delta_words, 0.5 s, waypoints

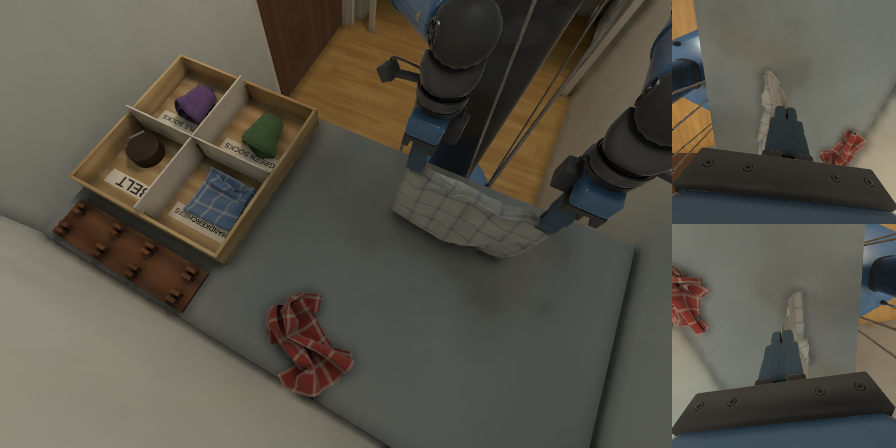R 117 494 312, -7 99 -12, 50 14 86, 2. L 313 495 198, -7 99 -13, -49 -14 -86, 2. Base. Camera 731, -4 93 37, 100 4 0

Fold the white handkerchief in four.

R left 22 down 31 near 37 tipaway 3 tipright 1 close 2 L left 22 down 32 near 37 tipaway 3 tipright 2 close 2 B500500500
